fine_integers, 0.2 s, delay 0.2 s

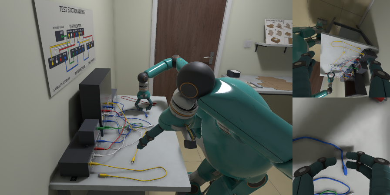R 415 -360 24, -8 6 -100, -99 -10 7, 19, tips 0 -19 130, 12 18 130, -12 17 130. L 350 386 298, 12 -41 -90, 96 26 1, 126, tips 0 75 145, 12 -74 147, -12 -74 147. Base. Camera 418 820 613, -1 -92 -38, -100 0 4
41521,-35990,2446,23196,-21010,-1484,1945,0,-1890,12963,1151,1794,13048,-1152,1736,13044,35023,38594,29843,16790,21936,-3672,12610,0,7514,14544,1152,-7405,14655,-1152,-7405,14655,0,0,0

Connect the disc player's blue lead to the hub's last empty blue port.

39609,-31117,3627,25595,-17685,-3385,1916,0,-1903,12975,1152,1767,13034,-1151,1720,13051,35021,38606,29838,16789,21935,-3672,12610,0,7514,14544,1151,-7405,14655,-1151,-7405,14655,1,3,1
